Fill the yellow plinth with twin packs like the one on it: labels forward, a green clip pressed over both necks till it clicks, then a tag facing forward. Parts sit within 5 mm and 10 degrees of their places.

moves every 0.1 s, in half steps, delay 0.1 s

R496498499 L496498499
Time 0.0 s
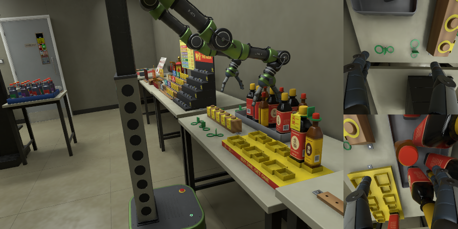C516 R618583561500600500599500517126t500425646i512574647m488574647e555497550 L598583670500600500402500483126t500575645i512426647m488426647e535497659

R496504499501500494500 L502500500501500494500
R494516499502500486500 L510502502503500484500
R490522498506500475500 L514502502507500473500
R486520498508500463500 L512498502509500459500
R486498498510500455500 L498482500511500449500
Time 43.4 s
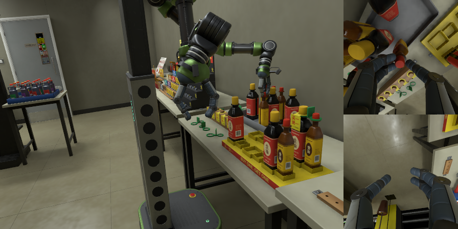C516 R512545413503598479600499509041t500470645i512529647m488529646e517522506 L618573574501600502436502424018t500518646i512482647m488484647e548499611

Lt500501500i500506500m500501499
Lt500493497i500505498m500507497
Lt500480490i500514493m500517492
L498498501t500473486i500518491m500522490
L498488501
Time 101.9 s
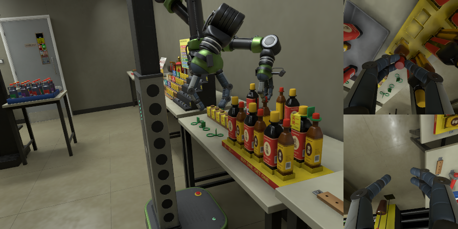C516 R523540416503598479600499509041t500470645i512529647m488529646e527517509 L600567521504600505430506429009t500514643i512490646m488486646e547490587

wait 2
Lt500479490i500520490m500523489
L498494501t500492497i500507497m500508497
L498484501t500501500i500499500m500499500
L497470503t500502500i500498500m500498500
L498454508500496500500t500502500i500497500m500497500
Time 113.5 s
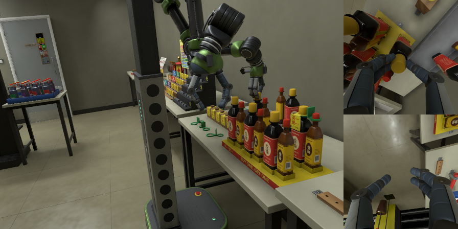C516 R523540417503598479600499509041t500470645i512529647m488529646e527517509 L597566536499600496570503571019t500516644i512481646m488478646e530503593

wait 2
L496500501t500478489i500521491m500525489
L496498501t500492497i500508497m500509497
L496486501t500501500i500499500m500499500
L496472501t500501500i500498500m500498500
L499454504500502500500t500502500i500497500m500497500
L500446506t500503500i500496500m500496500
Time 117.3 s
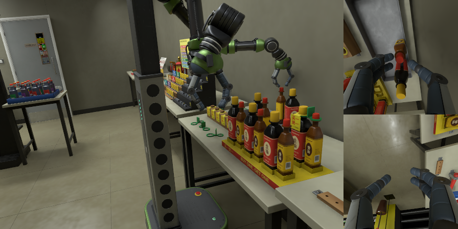C516 R523540416503598479600499509041t500470645i512529647m488529646e527517509 L652570595498600500600502493028t500523645i512479647m488478647e553499618

L498526501t500496500i500505500m500505500
L498512501t500496500i500505500m500505500
Lt500496501i500505500m500505500
Lt500496501i500505500m500505500
Lt500495500i500506500m500505500
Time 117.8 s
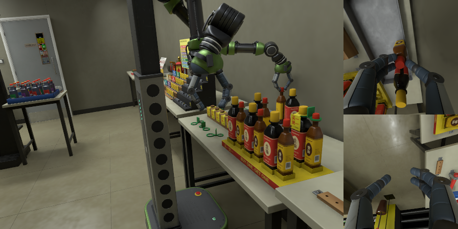C516 R523540417503598479600499509041t500470645i512529647m488529646e527517509 L652574595499600500600501493016t500518646i512485647m488484647e554498617

Lt500499500i500501500m500501500
Lt500486494i500510496m500510496
L498498501t500474486i500520490m500520490
L498490501t500466478i500527485m500528485
L498480501t500468480
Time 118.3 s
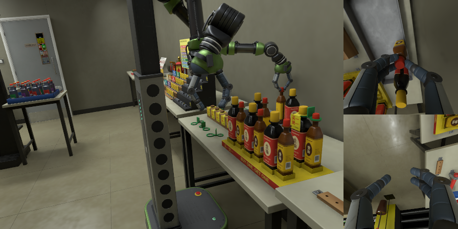C516 R523540417503598479600499509041t500470645i512529647m488529646e527517509 L652574595498600500600502493010t500514645i512488646m488486646e554498617

L498464501i500526486m500528485
L498452501
L498448501500494500500
L498450501500484500500
L498454501500472498500
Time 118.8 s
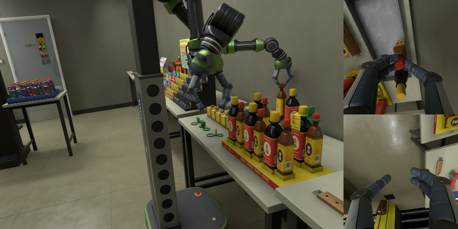C516 R523540416503598479600499509041t500470645i512529647m488529646e527517509 L652567595498600500600502494009t500514644i512488646m488486646e553499618

L498456501500458498500
L498454500500446498500
L498454500500438498500
L498456501500440498500
L498464501500446498500
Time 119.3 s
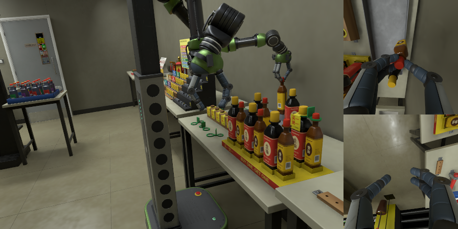C516 R523540416503598479600499509041t500470645i512529647m488529646e527517509 L652558594499600500597501526009t500513644i512488646m488486646e553499616

L498472501500460498500
L498480501500472498500
L498488501500484498500
hold
Lt500470482m500529484
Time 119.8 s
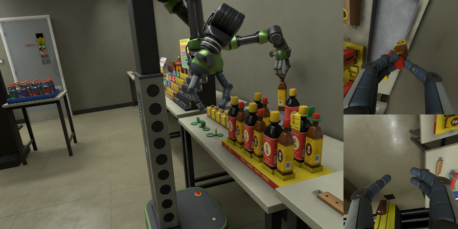C516 R523540416503598479600499509041t500470645i512529647m488529646e527517509 L653554594500600500588500548009t500513644i512488646m488486646e554497614

hold
hold
L495496503
L497496505 B500499500
L496496507 B500498500
L496498509 B499496500
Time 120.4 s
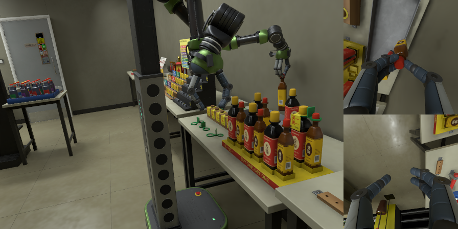C516 R523539416503598479600499509041t500470645i512529647m488529646e527517509 L652554595501600500588500548009t500514644i512488646m488486646e554497613

L497498512 B499495500
L496498516 B498493500
L495496519 B498492500
L496496524 B498491500
L495496526 B498491500
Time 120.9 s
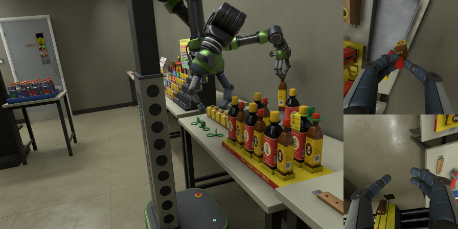C516 R523540413503598479600499509041t500470645i512529647m488529646e527517506 L652554594501600500588500548009t500514644i512488646m488486646e554498611

L495496530 B497490500
L494498531 B497488500
L494496533 B497487500
L493498535 B497486500
L495496536 B497486500
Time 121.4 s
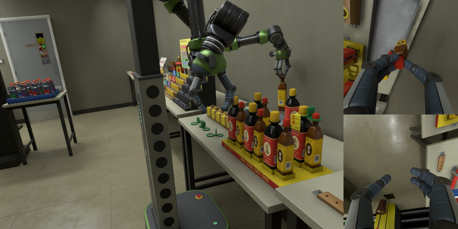C516 R523539407503598479600499509041t500470645i512529647m488529646e528517500 L652554594501600500588500548009t500514644i512488646m488486646e553499608

L494496540t500471483m500530483 B497485500
L495496542 B496484500
L495498544 B496484500
L492498546 B496484500
L492496546 B496483500
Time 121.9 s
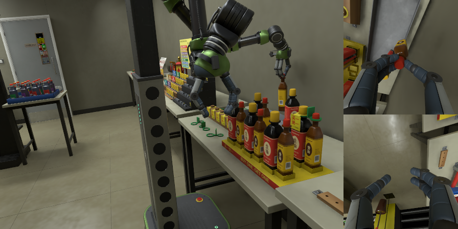C516 R523540399503598479600499509041t500470645i512529647m488529646e528517492 L652554593501600500588500548009t500514644i512488646m488486646e552500604

L492498546 B496482500
L494496546 B496482500
L494496546 B496483500
L494498548 B496483500
L494498548 B496483500
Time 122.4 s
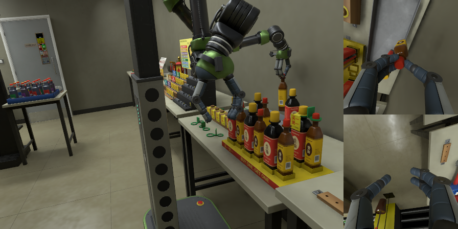C516 R524540389503598479600499509041t500470645i512529647m488529646e528517483 L652554593501600500588500548009t500514644i512488646m488486646e551502598

L494498548 B496483500
L494496546 B496483500
L493496544 B497484500
L493496542 B497484500
L493498542 B497485500
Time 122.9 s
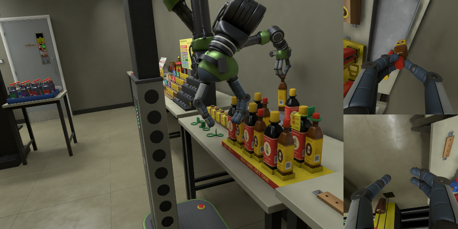C516 R524540381503598479600499509041t500470645i512529647m488529646e528517474 L652554593501600500588500548009t500514644i512488646m488486646e550503593

L494498540 B496486500
L494496538 B497487500
L495496536 B497487500
L494496533 B497488500
L496498530 B497489500
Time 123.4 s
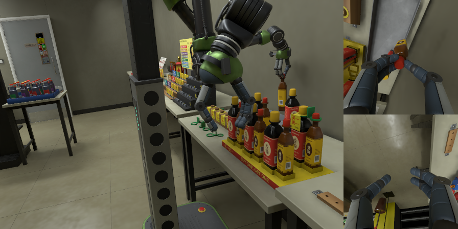C516 R524539374503598479600499509041t500470645i512529647m488529646e529517467 L652554593501600500588500548009t500514644i512488646m488486646e550503588

L495498528 B498490500
L496496526 B498491500
L496498522 B498493500
L495496519 B499494500
L496496517t500471484m500531482 B499495500
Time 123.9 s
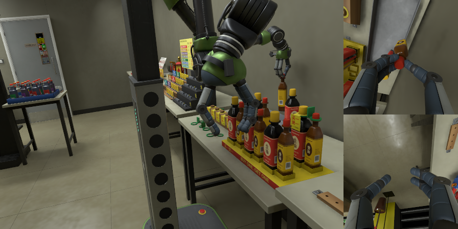C516 R524540369503598479600499509041t500470645i512529647m488529646e529517461 L652554593500600500588500548009t500514644i512488646m488486646e550503585

L497498514 B499496500
hold
hold
L497496503
hold
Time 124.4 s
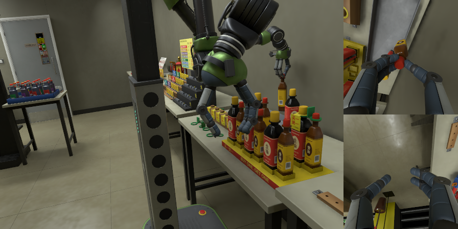C516 R524540367503598479600499509041t500470645i512529647m488529646e529517460 L652554594501600500588500548009t500514644i512488646m488486646e550503584

hold
hold
hold
L491496494500498500500
L485498486500496500500
L472498472501492502500
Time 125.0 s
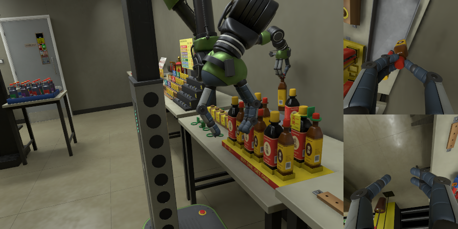C516 R524540367503598479600499509041t500470645i512529647m488529646e529517460 L652554594501600500587500549009t500514644i512488646m488486646e550503584

L462498455501486504500
L446498435502480507500
L437498414502476507500
L430500393502472507500
L432498377501468504500
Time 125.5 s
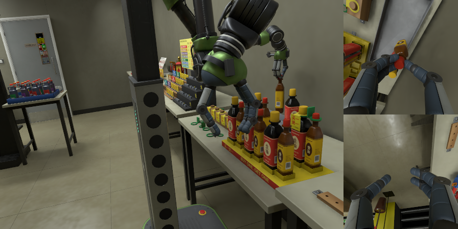C516 R524539368503598479600499509041t500470645i512529647m488529646e529517460 L644554584498600501582501557009t500514644i512488646m488487646e545506580

L439498367500466502500
L449498361498466500500
L456500359497466497500
L460500358497466497500
L462498356497466497500t500472485i500527486
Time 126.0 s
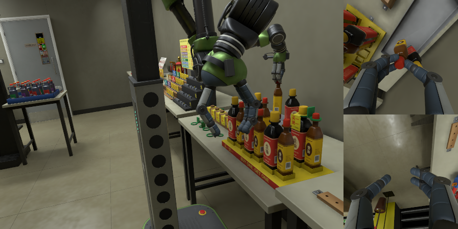C516 R524540367503598479600499509041t500470645i512529647m488529646e529517460 L632554559497600500568502574009t500514644i512488646m488487646e540508571

L462498356497466497500
L462498356496466499500
L463498354496466499500
L463498354496466499500
L462498356496466501500
